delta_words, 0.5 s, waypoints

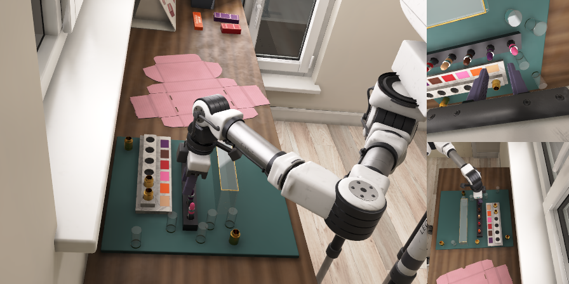R 45 807 817, -13 99 -2, 8 -1 -100, 36. Base. Camera 1723, 8 63 77, 99 -13 0

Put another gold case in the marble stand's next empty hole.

R right 120 down 16 near 77 tipaway 1 tipright 7
